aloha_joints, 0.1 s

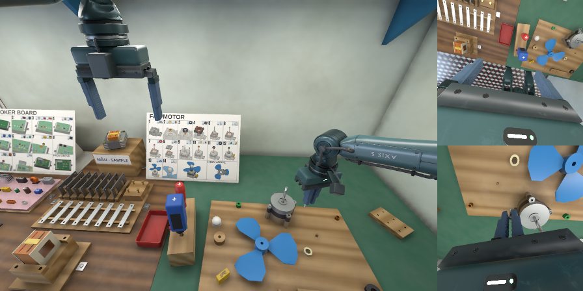R joints 96 42 -112 84 -84 72 -155, 525 -259 132, 0 -1 -100, -24 97 -1, 8. L joints 137 36 -116 86 126 -97 44, 459 205 440, 0 0 -100, 0 -100 0, 110. Torso joints 437. Base. Camera 118 4 585, 84 4 -54, 5 -100 0
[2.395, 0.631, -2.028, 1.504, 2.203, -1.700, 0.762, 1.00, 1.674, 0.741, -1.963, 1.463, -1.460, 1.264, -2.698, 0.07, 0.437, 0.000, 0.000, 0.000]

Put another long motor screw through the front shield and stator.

[2.395, 0.631, -2.028, 1.504, 2.203, -1.700, 0.762, 1.00, 1.671, 0.719, -1.961, 1.509, -1.476, 1.257, -2.628, 0.00, 0.437, 0.000, 0.000, 0.000]
